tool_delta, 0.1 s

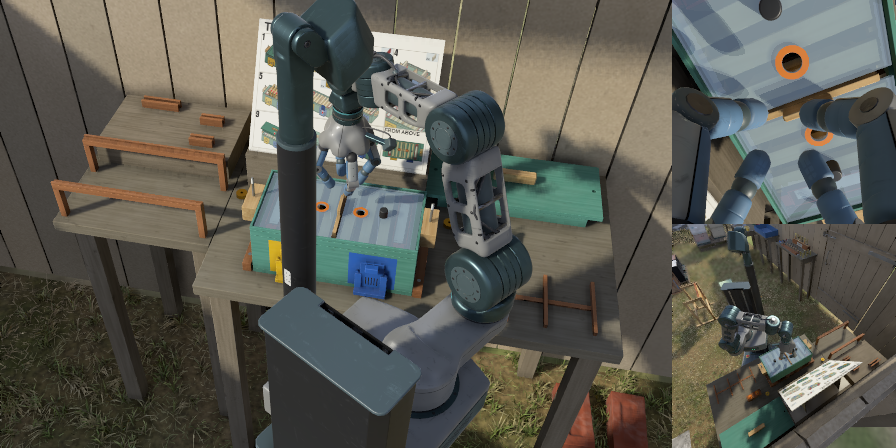R 39 1022 1162, 0 100 0, -98 0 -21, 41, tips 0 -30 158, 29 0 158, 0 30 158, -29 0 157. Base. Camera 1223, 1 70 71, 100 -2 0

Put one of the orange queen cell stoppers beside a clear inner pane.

R506458501500500519501t500500500i500500500m500500500r500500499 B500500500
